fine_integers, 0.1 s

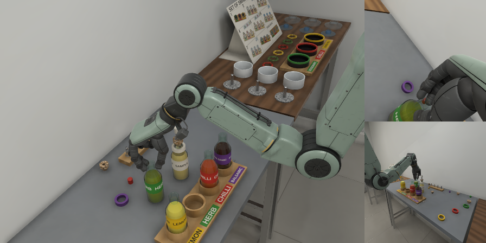R 546 249 142, 0 0 -100, 83 56 0, 19, tips 20 35 149, 31 74 150, 8 73 150, -14 49 79. Base. Camera -27 702 810, 56 -58 -59, -75 -66 -6
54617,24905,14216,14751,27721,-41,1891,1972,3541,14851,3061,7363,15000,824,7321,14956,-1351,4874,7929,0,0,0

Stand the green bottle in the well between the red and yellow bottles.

54611,24883,14213,14749,27721,-43,254,2072,4741,14551,2973,6824,14806,824,6721,14756,-1350,4872,7566,-7,0,4
